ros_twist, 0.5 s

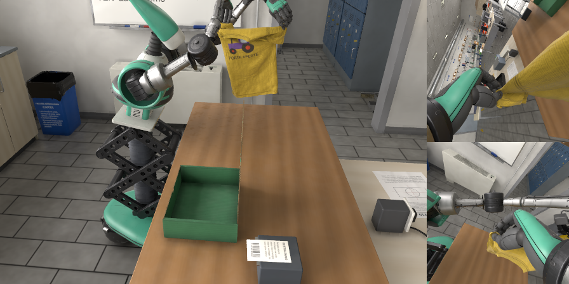R 349 141 1271, -14 -1 -99, 11 99 -2, 0, tips 18 43 123, 21 57 126, 5 56 126, -13 49 122, -28 51 110. L 650 147 1271, 51 0 -86, -22 96 -13, 0, tips 16 -46 122, 20 -58 126, 4 -55 124, -13 -51 122, -28 -52 110. Base. Camera 484 -1538 1597, -8 87 -49, 100 9 1

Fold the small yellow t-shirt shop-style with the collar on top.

right_twist: {linear: {x: 0.000, y: 0.000, z: 0.000}, angular: {x: 0.00, y: 0.00, z: -0.01}}
right_gripper: {position: 0.000}
right_thumb: {thumb_x: 0.000, thumb_y: 0.000, thumb_z: 0.000}
right_index: {index_x: 0.000, index_y: 0.000, index_z: 0.000}
right_middle: {middle_x: 0.000, middle_y: 0.000, middle_z: 0.000}
right_ring: {ring_x: 0.000, ring_y: 0.000, ring_z: 0.000}
right_little: {little_x: 0.000, little_y: 0.000, little_z: 0.000}
left_twist: {linear: {x: 0.000, y: 0.000, z: 0.000}, angular: {x: 0.00, y: 0.00, z: 0.00}}
left_gripper: {position: 0.000}
left_thumb: {thumb_x: 0.000, thumb_y: 0.000, thumb_z: 0.000}
left_index: {index_x: 0.000, index_y: 0.000, index_z: 0.000}
left_middle: {middle_x: 0.000, middle_y: 0.000, middle_z: 0.000}
left_ring: {ring_x: 0.000, ring_y: 0.000, ring_z: 0.000}
left_little: {little_x: 0.000, little_y: 0.000, little_z: 0.000}
cmd_vel: {linear: {x: 0.000, y: 0.000}, angular: {z: 0.000}}
